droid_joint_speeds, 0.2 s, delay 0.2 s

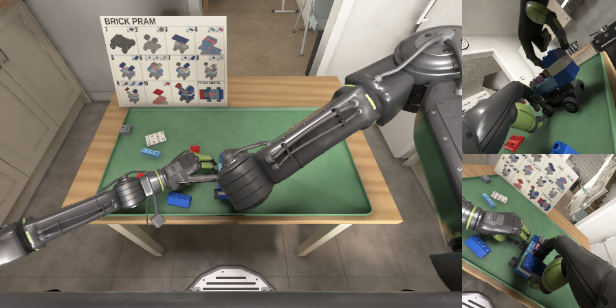R joints 96 13 -112 131 48 -89 123, 342 2 120, -1 1 -100, 100 4 -1, 45, tips 15 16 124, 24 77 126, 6 77 125, -10 40 63, -22 39 56. L joints 24 50 -64 104 4 12 39, 420 61 34, 36 -60 -71, -37 60 -71, 12, tips 15 -33 125, 24 -60 125, 6 -60 125, -10 -40 66, -21 -39 59. Torso joints 456. Base. Head 0 55. Camera 93 1 594, 57 0 -82, 0 -100 0

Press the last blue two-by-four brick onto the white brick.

[0.10, 0.03, 0.15, 0.06, 0.18, -0.06, -0.05, 0.54, 0.000, 0.000, 0.000, 0.000, 0.000, 0.000, 0.000, 0.000, 0.000, 0.000, 0.001, 0.005, 0.000, 0.000, 0.000, -0.01, 0.18, 0.04, 0.21, 0.04, -0.05, 0.04, 0.91, 0.000, 0.000, 0.000, 0.000, 0.000, 0.000, 0.000, 0.000, 0.000, 0.000, 0.000, 0.000, 0.000, 0.000, 0.000, 0.000, 0.000, 0.000, 0.00, 0.00, 0.00]
